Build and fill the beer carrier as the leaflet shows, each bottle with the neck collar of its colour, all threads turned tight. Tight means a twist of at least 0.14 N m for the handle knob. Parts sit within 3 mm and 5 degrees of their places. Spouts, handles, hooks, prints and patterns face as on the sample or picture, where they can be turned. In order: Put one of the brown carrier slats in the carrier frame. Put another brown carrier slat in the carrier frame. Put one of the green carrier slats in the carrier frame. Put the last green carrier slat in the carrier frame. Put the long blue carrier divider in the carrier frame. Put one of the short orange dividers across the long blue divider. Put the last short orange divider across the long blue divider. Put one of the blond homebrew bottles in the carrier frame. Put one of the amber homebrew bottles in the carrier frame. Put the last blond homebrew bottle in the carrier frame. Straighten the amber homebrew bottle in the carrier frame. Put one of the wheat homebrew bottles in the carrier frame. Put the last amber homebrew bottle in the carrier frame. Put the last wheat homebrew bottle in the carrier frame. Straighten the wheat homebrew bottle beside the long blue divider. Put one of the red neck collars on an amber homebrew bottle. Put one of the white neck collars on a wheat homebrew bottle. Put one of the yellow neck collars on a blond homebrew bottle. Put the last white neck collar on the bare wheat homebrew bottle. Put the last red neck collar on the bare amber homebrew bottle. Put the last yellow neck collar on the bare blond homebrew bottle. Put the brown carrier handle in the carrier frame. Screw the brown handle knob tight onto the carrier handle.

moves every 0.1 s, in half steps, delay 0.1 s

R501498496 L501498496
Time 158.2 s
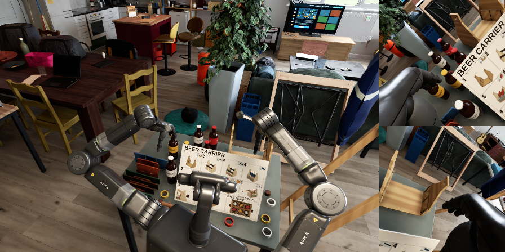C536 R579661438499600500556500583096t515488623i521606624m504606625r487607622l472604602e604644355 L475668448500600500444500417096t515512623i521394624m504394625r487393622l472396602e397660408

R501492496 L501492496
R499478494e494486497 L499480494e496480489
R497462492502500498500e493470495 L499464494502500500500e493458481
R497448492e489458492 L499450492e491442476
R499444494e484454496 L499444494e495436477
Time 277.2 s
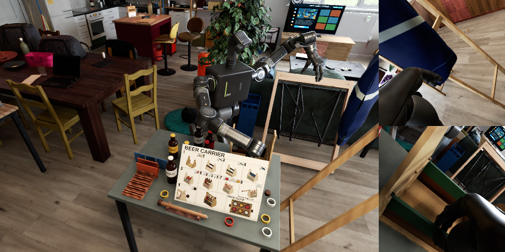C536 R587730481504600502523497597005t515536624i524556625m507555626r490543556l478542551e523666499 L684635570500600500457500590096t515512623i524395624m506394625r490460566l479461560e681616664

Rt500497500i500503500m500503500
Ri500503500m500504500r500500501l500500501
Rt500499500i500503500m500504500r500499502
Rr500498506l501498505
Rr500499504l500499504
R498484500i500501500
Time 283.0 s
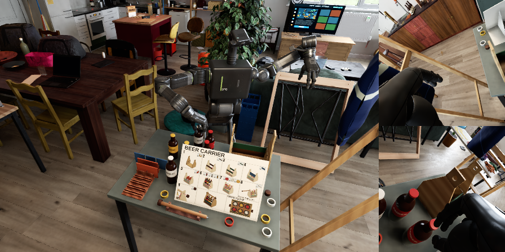C536 R513688497503600499599497514012t515533624i524560625m507561626r490540566l479539560e458649560 L666635546500600500494500600096t515512623i524395624m506394625r490460566l479461560e698616635

R450520495502540500500
R452520495500540500500
R451520493500540500500
R449520492500540500500
R448522494502538500500
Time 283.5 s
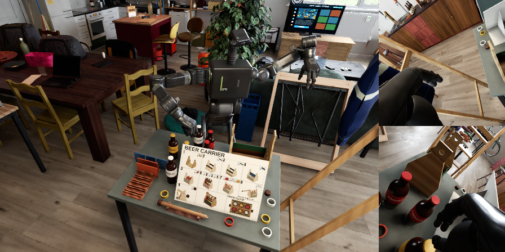C536 R502693495503600499598497481012t515533624i524560625m507561626r490540566l479539560e450651570 L666635546500600500494500600096t515512623i524395624m506394625r490460566l479461560e698616635

R448522494500538500500
R451520493500540500500
R453520493500540500500
R452520495502540502500
R452520495502540502500e486498528
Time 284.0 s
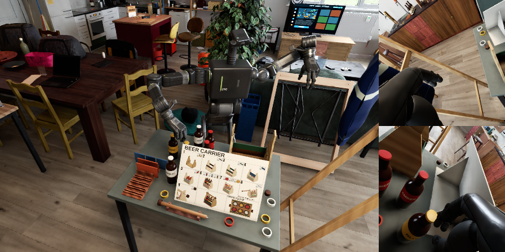C536 R487699493503600499583497444012t515533624i524560625m507561626r490540566l479539560e444653579 L666635546500600500494500600096t515512623i524395624m506394625r490460566l479461560e698616635

R454520493500538500500e486496524
R454520493500538500500
R456522494500540500500
R454520493500540500500
R454522493500540500500
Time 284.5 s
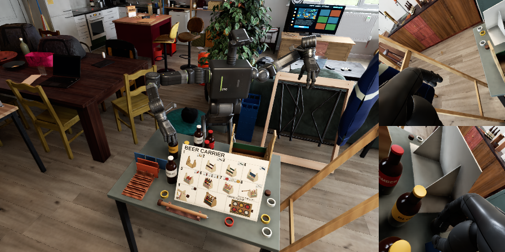C536 R476704492502600499561498421012t515533624i524560625m507561626r490540566l479539560e441653586 L666635546500600500494500600096t515512623i524395624m506394625r490460566l479461560e698616635

R454522493500540502500
R454522493502540502500
R453522493502540500500
R451522493500540500500
R451522493500540502500
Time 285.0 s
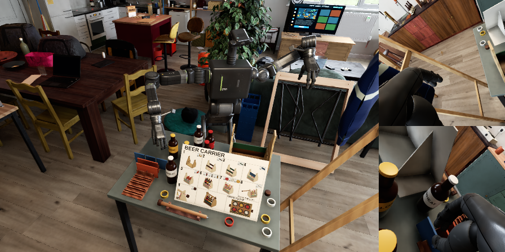C536 R462711490501600499525499403012t515533624i524560625m507561626r490540566l479539560e439655589 L666635546500600500494500600096t515512623i524395624m506394625r490460566l479461560e698616635

R451522493500540502500
R453522493502540500500
R456522494502538500500
R464522495500538500500
R472520496500536500500
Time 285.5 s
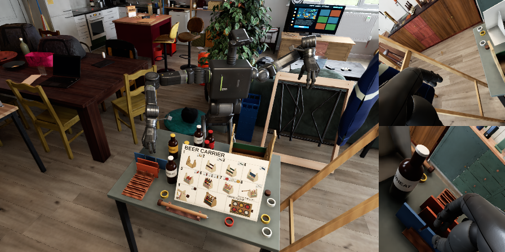C536 R449717489501600500489500401012t515533624i524560625m507561626r490540566l479539560e439656589 L665635546500600500494500600096t515512623i524395624m506394625r490460566l479461560e698616635

R482518497500528502500
R492514497500518502500e503496490
R498508500500510500500e501492494
Re503498496
hold
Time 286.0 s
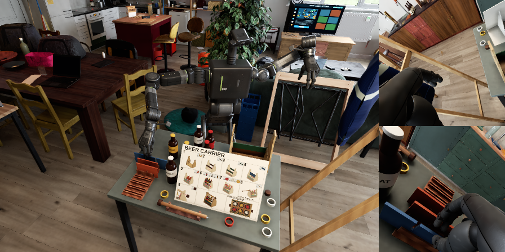C536 R444722488500600500467500405012t515533624i524560625m507561626r490540566l479539560e440655587 L665635546500600500494500600096t515512623i524395624m506394625r490460566l479461560e698616635

hold
hold
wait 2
R502498498
R504498499
hold
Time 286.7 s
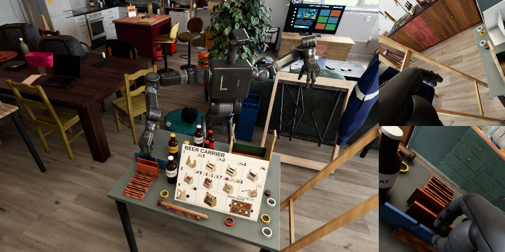C536 R445722488500600500467500406012t515533624i524560625m507561626r490540566l479539560e440656587 L665635546500600500494500600096t515512623i524395624m506394625r490460566l479461560e698616635

hold
hold
R500504500495500503500
R500508500491500505500
R502512502487500504500
R504516503487498504500
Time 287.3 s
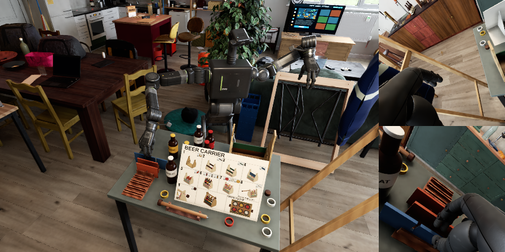C536 R445723488499600496467496406012t515533624i524560625m507561626r490540566l479539560e440656588 L666635546500600500494500600096t515512623i524395624m506394625r490460566l479461560e698616635

R502522502489498504500
R502526500491498505500
R502526498494500501500
R502524498
hold
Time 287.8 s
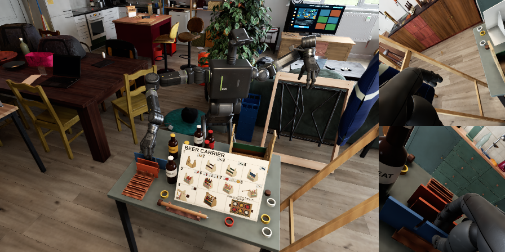C536 R445729488495599488468487406012t515533624i524560625m507561626r490540566l479539560e439658590 L665635546500600500494500600096t515512623i524395624m506394625r490460566l479461560e698616635

R500504500
hold
hold
Rt500502500i500498500m500496499
Rt500504500i500496500m500494499
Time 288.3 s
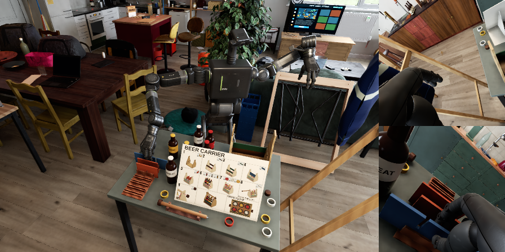C536 R445730488496599487468487406012t515533624i524560625m507561626r490540566l479539560e439659589 L666635546500600500494500600096t515512623i524395624m506394625r490460566l479461560e698616635

Ri500495500m500495500
Rt500504500i500495500m500495500
Rt500504500i500499500m500501500
Rt500504500
Rt501503499i499497499m499497499
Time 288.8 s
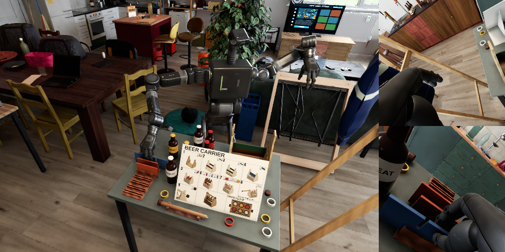C536 R445730488496599487468486406004t515537624i524556626m507556626r490540566l479539560e439659589 L665635546500600500494500600096t515512623i524395624m506394625r490460566l479461560e698616635

Rt501506497i499494498m499494498r500501498l500500498
Rt501509496i498491497m499492497r500500497l501500497
Ri499492497
Rt501510497r500500497l501501497
Ri499494498r500500497
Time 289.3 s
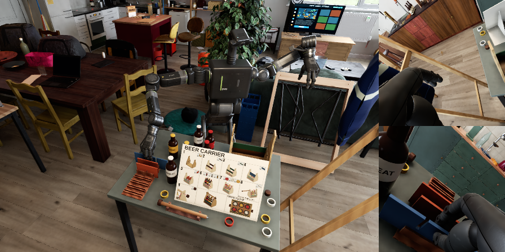C536 R445731488496599487468487406002t515538624i524555625m506555625r490540563l479539557e439659589 L665635546500600500494500600096t515512623i524395624m506394625r490460566l479461560e698616635

Rl500500498
R502492500r500500497l500500498
R502482500
R502464500502500500500r500501497l500501498
R502448500
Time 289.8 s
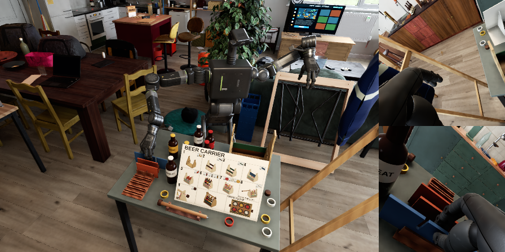C536 R445729488496599488468487406002t515538624i524555626m506555625r490540559l479540554e439658590 L665635546500600500494500600096t515512623i524395624m506394625r490460566l479461560e698616635

R502444500502500500500
R500446500504500499500r500501498l500501498
R500458498504500499500
R500474498
R500486498r499502499
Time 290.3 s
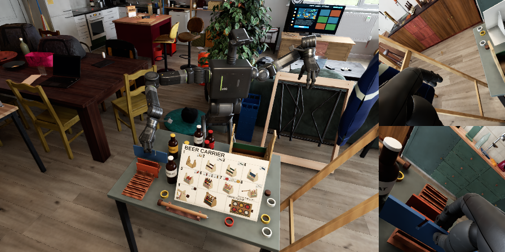C536 R445716488496599490468490406002t515538624i524555626m506555625r490541556l478541551e438656592 L666635546500600500494500600096t515512623i524395624m506394625r490460566l479461560e698616635

hold
hold
hold
R510496497t501514495i498492497m500493497
R525492496500498500500t501515494i498491496m500492496
R548486491500494500500t501516494
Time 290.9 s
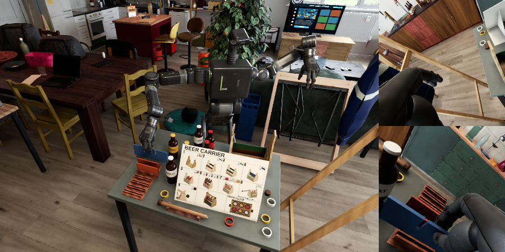C536 R446715488496599490468490406001t515538624i524555625m506555625r490543556l478541551e439656592 L665635546500600500494500600096t515512623i524395624m506394625r490460566l479461560e698616635

R567480487500492500500e507488477
R585474484502492500500e511484469
R600468482502490500500e516484460
R608470483500490500500e521486457
R610468484500490500500
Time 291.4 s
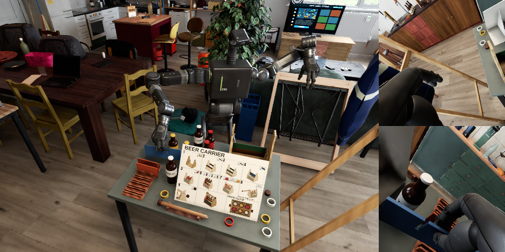C536 R466709484497600491475490404001t515538624i524554625m507555625r490543556l478541551e441653585 L666635546500600500494500600096t515512623i524395624m506394625r490460566l479461560e698616635

R611472486500488498500
R609476488500488498500
R611478490500490500500e538482447
R613478490500490500500e543478442
R612480494502488500500e545482444
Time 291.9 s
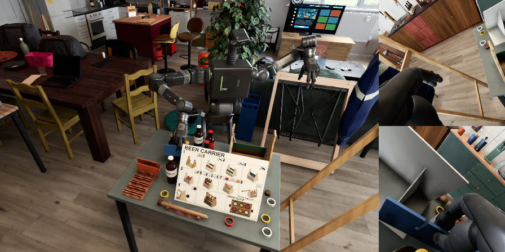C536 R495703481498600490485490402001t515538624i524554625m507555625r490543556l478541551e448649572 L666635546500600500494500600096t515512623i524395624m506394625r490460566l479461560e698616635

R613484498502488500500e546488446
R613486502500488498500e550484449
R613488504500488498500
R612488506500488500500
R612490508500490500500
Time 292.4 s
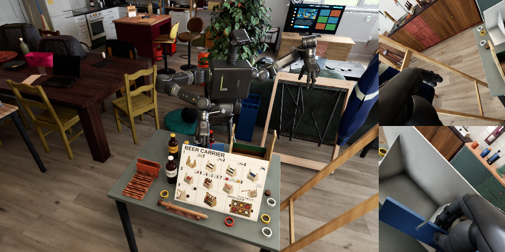C536 R522699480499600491494491401001t515538624i524554625m507555625r490543556l478541551e461645558 L666635546500600500494500600096t515512623i524395624m506394625r490460566l479461560e698616635

R612488506500490498500e570490452
R611488504500490498500e573484456
R609486502500488500500e581486457
R611486502500488500500e582490462
R609488502500490498500e584496466
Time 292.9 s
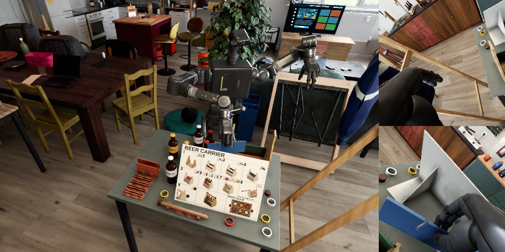C536 R552697481500600491504491400001t515538624i524554625m507555625r490543556l478541551e480642545 L666635546500600500494500600096t515512623i524395624m506394625r490460566l479461560e698616635

R610488506498490498500e587496470
R607492518498490500500e586494476
R597500530500490500500e575498483
R582514548e560502489
R564528560500496498500
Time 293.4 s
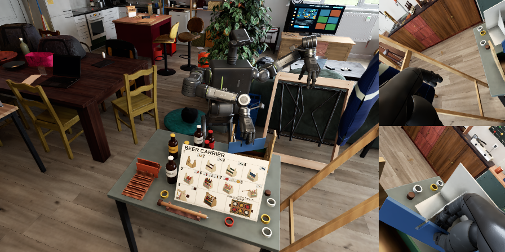C536 R583696486501600492514492401001t515538624i524554625m507555625r490543556l478541551e502641538 L666635546500600500494500600096t515512623i524395624m506394625r490460566l479461560e698616635

R542540559
R521542548
R508536527t503516494m499491496
R502524512
R499512504
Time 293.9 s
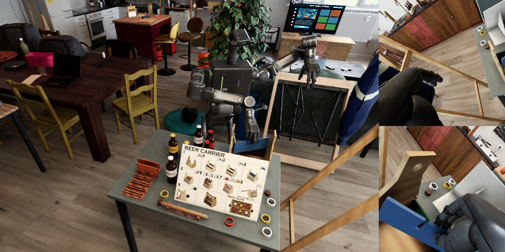C536 R592705497502600492515492401001t515538624i524554625m507555625r490543556l478541551e509645536 L666635546500600500494500600096t515512623i524395624m506394625r490460566l479461560e698616635

hold
hold
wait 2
R496496501
R494496501
R494498501
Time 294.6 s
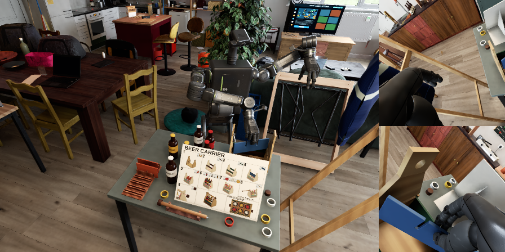C536 R592706497502600492515492401001t515538624i524554625m507555625r490543556l478541551e509646536 L666635546500600500494500600096t515512623i524395624m506394625r490460566l479461560e698616635

hold
hold
hold
R498498502500506502500
R498498502500512502500
R500498500500518502500
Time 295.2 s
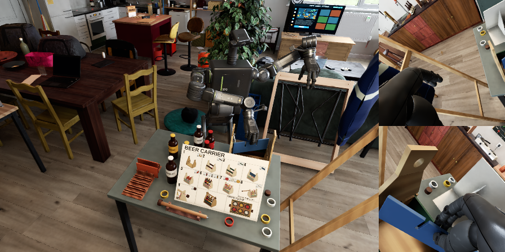C536 R591707497501600492512492401001t515538624i524554625m507555625r490543556l478541551e509646536 L666635546500600500494500600096t515512623i524395624m506394625r490460566l479461560e698616635

R500500500500522502500
R500500502500524502500e528494500
R498500502500526502500
R498498500500524502500
R498502502500524502500
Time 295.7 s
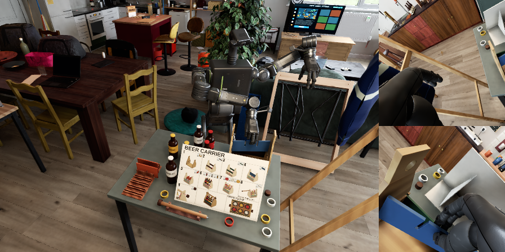C536 R592707497497600492492492401001t515538624i524554625m507555625r490543556l478541551e516645536 L666635546500600500494500600096t515512623i524395624m506394625r490460566l479461560e698616635

R498500502500524502500
R500500502500524502500
R500500500500520502500
R500500502500514500500
hold
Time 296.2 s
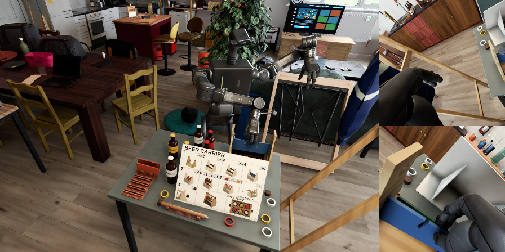C536 R592708497494600493472491404001t515538624i524554625m507555625r490543556l478541551e523647536 L666635546500600500494500600096t515512623i524395624m506394625r490460566l479461560e698616635

hold
Ri498493498m499491495
hold
hold
R498498500
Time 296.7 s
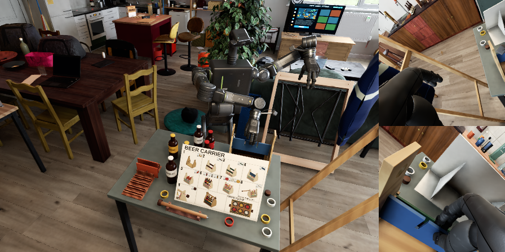C536 R592708498495600493471492405001t515538624i524554626m507554625r490543556l478541551e524647536 L666635546500600500494500600096t515512623i524395624m506394625r490460566l479461560e698616635

R496500499500498498500
R496502499501498496500
R496504501501498496500
hold
R497502504
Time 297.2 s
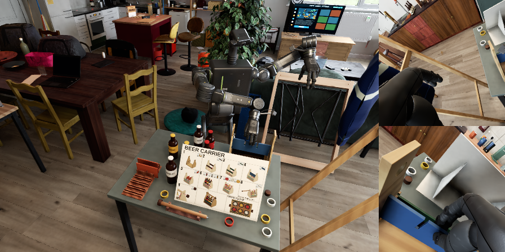C536 R592709497497600493472492404001t515538624i524554626m507554625r490543556l478541551e523648536 L666635546500600500494500600096t515512623i524395624m506394625r490460566l479461560e698616635

R498502500
R497502495
R498500500
R499502506
R498502502
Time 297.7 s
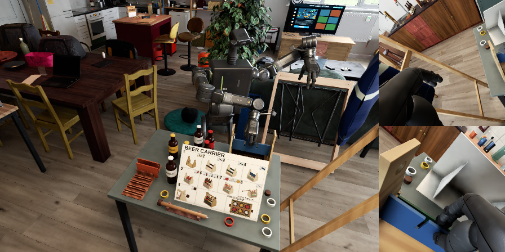C536 R592709497497600493472492404001t515538624i524554626m507554625r490543556l478541551e522648536 L666635546500600500494500600096t515512623i524395624m506394625r490460566l479461560e698616635

R497502495
R497504495e504496501
R498506502
hold
Rt501516494i498492497
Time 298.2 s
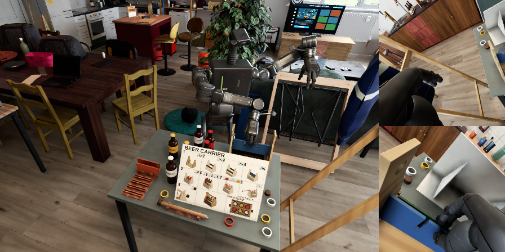C536 R591709497497600493472492404001t515539624i524554626m507554625r490543556l478541551e522648536 L666635546500600500494500600096t515512623i524395624m506394625r490460566l479461560e698616635

hold
R498506500
hold
R498498502
R498490502
R498490500
hold
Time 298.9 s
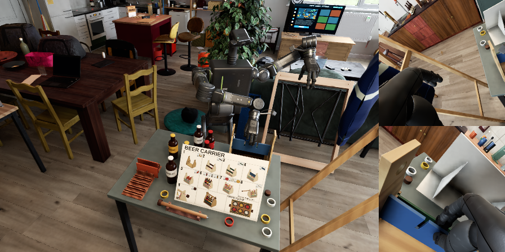C536 R592708497497600493472492404001t515539624i524554626m507554625r490543556l478541551e522647536 L666635546500600500494500600096t515512623i524395624m506394625r490460566l479461560e698616635

hold
R498498502498498500500
hold
R498500502496496499500
hold
R496500499
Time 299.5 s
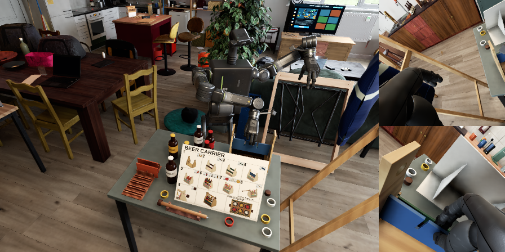C536 R592708497497600491474491404001t515539624i524554626m507554625r490543556l478541551e522647536 L666635546500600500494500600096t515512623i524395624m506394625r490460566l479461560e698616635

R496502499
R497502504
R499502508
R500500502
R497500493
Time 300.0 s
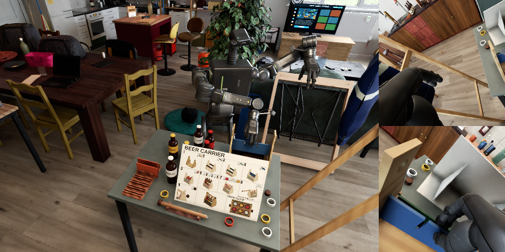C536 R592709498497600491474490404001t515539624i524554626m507554625r490543556l478541551e522647536 L666635546500600500494500600096t515512623i524395624m506394625r490460566l479461560e698616635

R496500497
R499500506
R499502506
R498502502
R496502499
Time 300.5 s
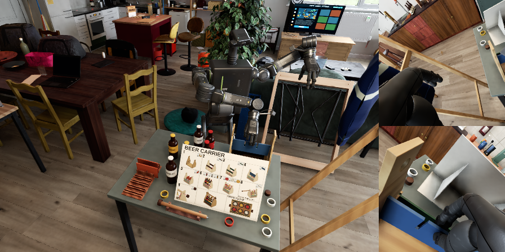C536 R592710498497600491474490404001t515539624i524554626m507554625r490543556l478541551e522648536 L666635546500600500494500600096t515512623i524395624m506394625r490460566l479461560e698616635

hold
hold
R496492499
R496486499
R496486499
hold
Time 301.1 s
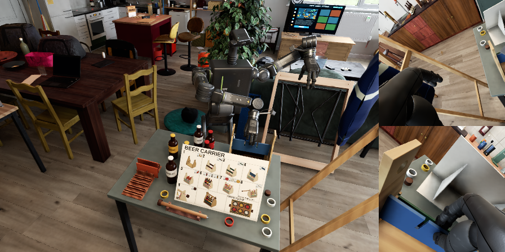C536 R591708497497600491474490404001t515538624i524554626m507554625r490543556l478541551e522647536 L666635546500600500494500600096t515512623i524395624m506394625r490460566l479461560e698616635

hold
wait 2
R498498500500498498500
R498500500
R498502500501498496500
R500502502
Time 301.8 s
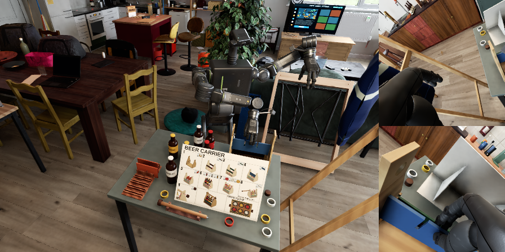C536 R591708497498600491475491404001t515538624i524554626m507554625r490543556l478541551e521647536 L666635546500600500494500600096t515512623i524395624m506394625r490460566l479461560e698616635

R499502504
R499502504
R496502499
R497500495
R498500500
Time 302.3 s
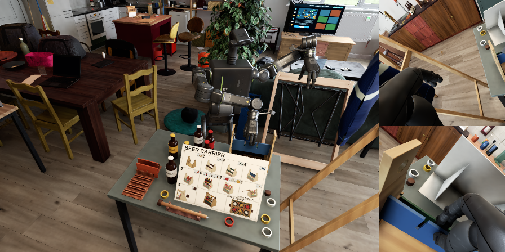C536 R592709498499600491475491403001t515538624i524554626m507554625r490543556l478541551e520648536 L666635546500600500494500600096t515512623i524395624m506394625r490460566l479461560e698616635

R499500506
R497500504
R497500495
R497502495
R498502502
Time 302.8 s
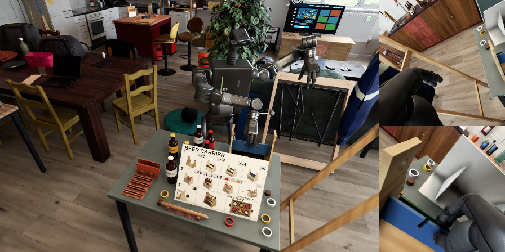C536 R592710497499600491475491404001t515538624i524554626m507554625r490543556l478541551e520649536 L666635546500600500494500600096t515512623i524395624m506394625r490460566l479461560e698616635

Re504494501
hold
hold
R498498502
hold
hold
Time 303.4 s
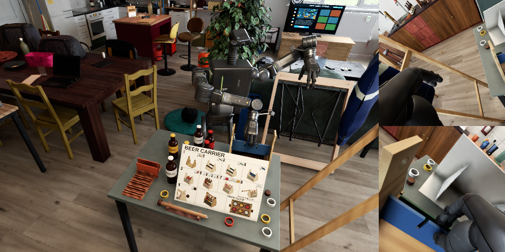C536 R592710497499600491475491404001t515538624i524554626m507554625r490543556l478541551e521648536 L666635546500600500494500600096t515512623i524395624m506394625r490460566l479461560e698616635

R498512502t501516494i498491496m499492496
R498528502
R498538502
R498538500498500500500
R498538500
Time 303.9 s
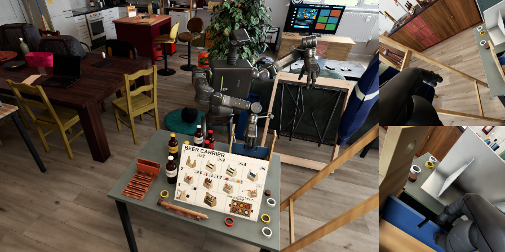C536 R592716498499600491475491404001t515538624i524554625m507554625r490543556l478541551e521651535 L666635546500600500494500600096t515512623i524395624m506394625r490460566l479461560e698616635

R498540502
R498540502e510520499
R498540502e512518500
R498532500
R498526500
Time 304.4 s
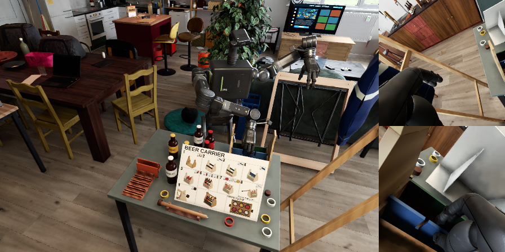C536 R592727498499600491475491404001t515538624i524554625m507554625r490543556l478541551e523657535 L666635546500600500494500600096t515512623i524395624m506394625r490460566l479461560e698616635

R498516502
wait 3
Rt500508497i499496498m499496498
Rt501500500i500499500m500499500
Rt500499500i500501500m500501500
Rt500499500i500502500m500502500
Rt500498500i500502500m500503500
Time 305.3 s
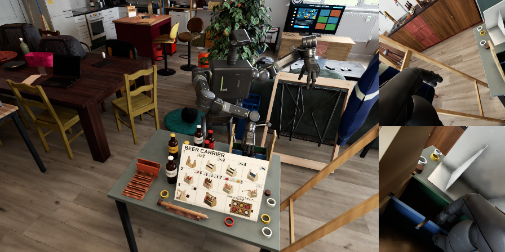C536 R592730498499600490475490404004t515536624i525555626m507555625r490543556l478541551e523659535 L666635546500600500494500600096t515512623i524395624m506394625r490460566l479461560e698616635

Rt500498500i500503500m500503500
Rt500497500i500503500m500503500
Rt500498500i500504500m500503500r500499502l500499502
Rr500498506l501498505
R498498500i499501500r500499504l500499504
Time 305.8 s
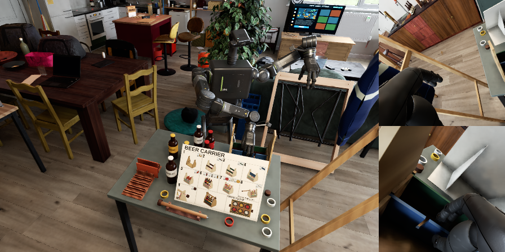C536 R592730498499600490475491404011t515534624i525560625m507560625r490542557l478541552e523659535 L666635546500600500494500600096t515512623i524395624m506394625r490460566l479461560e698616635

R498488500i499500500r500497504
R498468500r500498504l500500502
R493442495
R480422485500500502500e484454500
R464416470501502504500m499500500r500500502l500500502e471444502
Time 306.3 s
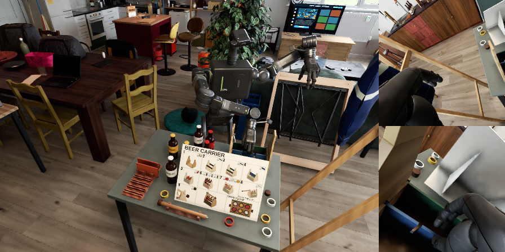C536 R591722497499600490475490404012t515533624i524561625m507560625r490539564l478540557e522656535 L666635546500600500494500600096t515512623i524395624m506394625r490460566l479461560e698616635

R444422457505502509500r500501502
R424436451506502511500
R412450451504502511500l501500501
R403462458504502511500e443476506
R400472467506502511500e440476511
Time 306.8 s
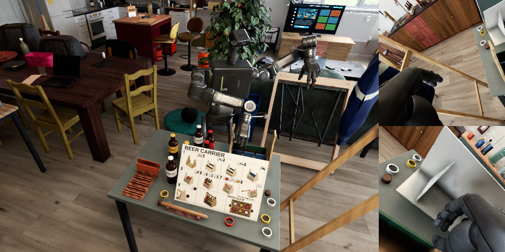C536 R576706487492599494474492404012t515533624i524561625m506561625r490540566l478540558e511645536 L666635546500600500494500600096t515512623i524395624m506394625r490460566l479461560e698616635

R394482478506502511500l500499501e435484513
R391490488504502511500e429486518
R388494494504502511500
R387498496504504511500
R387498496504504511500
